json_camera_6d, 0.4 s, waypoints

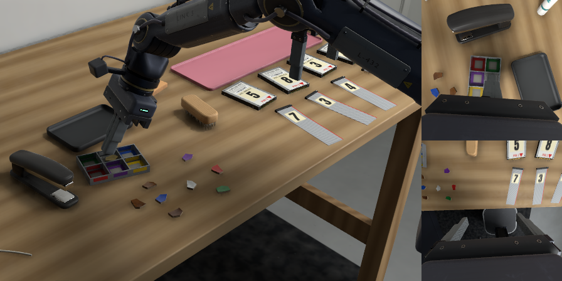R 185 -140 1210, -7 84 54, 65 -37 66, 110. L -183 11 1229, -42 85 33, -46 -51 73, 0. Camera 720, 7 -84 -54
{"right": {"position": [0.185, -0.140, 1.210], "rotation": [-0.759, -0.395, 0.517, 0.647, -0.375, 0.664], "gripper": 0.110}, "left": {"position": [-0.183, 0.011, 1.229], "rotation": [-0.785, -0.157, -0.599, -0.455, -0.508, 0.731], "gripper": 0.000}}

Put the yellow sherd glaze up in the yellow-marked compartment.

{"right": {"position": [0.185, -0.140, 1.211], "rotation": [-0.759, -0.396, 0.517, 0.647, -0.374, 0.665], "gripper": 0.110}, "left": {"position": [-0.189, 0.015, 1.229], "rotation": [-0.559, -0.473, -0.681, -0.460, -0.506, 0.729], "gripper": 0.013}}
